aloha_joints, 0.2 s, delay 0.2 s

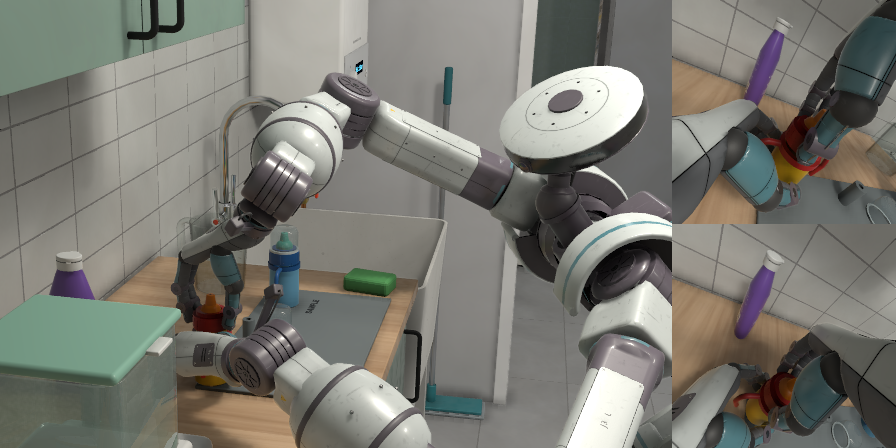R joints 152 8 -101 90 -98 99 -66, 763 132 124, 0 1 -100, 80 -60 -1, 49, tips 21 22 153, 33 91 155, 8 92 154. L joints 83 55 -37 110 89 -48 53, 762 137 48, -9 -85 -53, -99 10 1, 50, tips 22 -21 153, 31 -92 155, 6 -93 155. Torso joints 275. Base. Camera 658 1563 712, -6 -95 -29, -100 6 2
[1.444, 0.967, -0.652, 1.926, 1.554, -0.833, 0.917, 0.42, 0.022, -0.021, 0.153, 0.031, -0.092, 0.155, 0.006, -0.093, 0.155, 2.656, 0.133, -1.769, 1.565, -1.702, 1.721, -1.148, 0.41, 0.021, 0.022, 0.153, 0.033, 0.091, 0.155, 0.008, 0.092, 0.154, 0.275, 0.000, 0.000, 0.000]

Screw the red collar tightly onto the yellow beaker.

[1.442, 0.968, -0.651, 1.926, 1.555, -0.831, 0.917, 0.30, 0.025, -0.056, 0.145, 0.030, -0.071, 0.150, 0.006, -0.080, 0.152, 2.671, -0.073, -1.898, 1.201, -1.314, 2.011, -0.525, 0.29, 0.023, 0.053, 0.146, 0.032, 0.075, 0.151, 0.008, 0.077, 0.150, 0.275, 0.000, 0.000, 0.000]
